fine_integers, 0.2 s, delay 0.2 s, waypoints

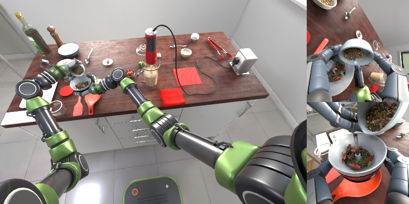R 657 294 106, 48 80 -35, 86 -51 0, 99, tips 0 -58 145, 12 58 146, -12 58 147. L 703 304 189, 79 -27 -55, 24 -70 67, 65, tips 0 39 145, 12 -42 146, -12 -44 147. Base. Head -9 56. Camera 105 -8 696, 55 -8 -83, -15 -99 0
65668,29399,10610,-19143,-10936,-13249,9882,0,-5822,14503,1151,5784,14644,-1152,5757,14652,70326,30444,18920,22511,7161,10191,6518,0,3930,14467,1151,-4177,14647,-1152,-4419,14655,0,0,0,-1488,9790

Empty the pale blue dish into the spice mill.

65692,29324,10701,-19188,-10906,-13287,8420,0,-2962,14441,1151,3246,14725,-1152,3327,14666,69109,30424,19120,20649,5921,13000,5074,0,1286,13797,1151,-1881,14253,-1152,-2017,14264,9,59,2,-1485,9790
